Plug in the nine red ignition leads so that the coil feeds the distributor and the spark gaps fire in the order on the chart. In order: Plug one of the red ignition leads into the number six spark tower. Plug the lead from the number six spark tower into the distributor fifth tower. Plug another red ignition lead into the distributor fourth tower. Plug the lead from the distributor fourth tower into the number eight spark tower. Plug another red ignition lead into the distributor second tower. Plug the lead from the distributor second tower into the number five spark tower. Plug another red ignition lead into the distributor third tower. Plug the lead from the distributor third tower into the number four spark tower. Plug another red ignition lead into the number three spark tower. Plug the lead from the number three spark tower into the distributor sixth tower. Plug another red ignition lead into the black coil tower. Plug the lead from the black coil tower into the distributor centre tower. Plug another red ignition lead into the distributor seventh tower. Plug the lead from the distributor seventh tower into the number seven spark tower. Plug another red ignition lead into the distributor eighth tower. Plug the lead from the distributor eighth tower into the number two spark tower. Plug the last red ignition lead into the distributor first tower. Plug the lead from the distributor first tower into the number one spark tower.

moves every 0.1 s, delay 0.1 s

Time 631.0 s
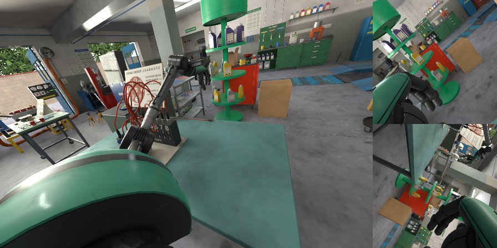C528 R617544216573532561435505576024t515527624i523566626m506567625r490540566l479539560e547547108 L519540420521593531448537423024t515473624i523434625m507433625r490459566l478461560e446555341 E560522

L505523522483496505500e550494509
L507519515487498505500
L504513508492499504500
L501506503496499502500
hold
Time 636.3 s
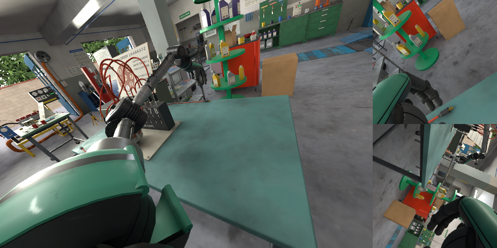C530 R607542212571533562434505575024t515527624i523566626m506567625r490540566l479539560e535528103 L508549423510599505452509413024t515473624i523434625m507433625r490459566l478461560e440532338 E560522

R499518500e494513505 L498516499e502530504
R499518499e492513506 L499516499e504533504
R499513499500500499500e490513506 L499512499500500499500e505533505
R498504499e490507505 L499504499501500499500e505524504
R498499499501500499500e493499503 L498497499e503511502
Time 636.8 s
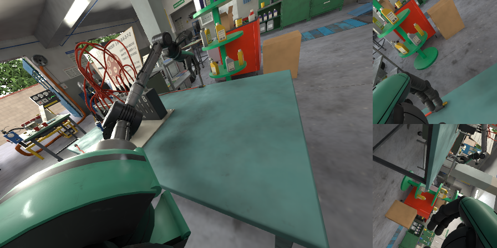C532 R599533208571533562433505574024t515527624i523566626m506567625r490540566l479539560e526517101 L497540418511599505454510412024t515473624i523434625m507433625r490459566l478461560e432531334 E560522

Le501501500
R499500499
R500502500
hold
L499505505
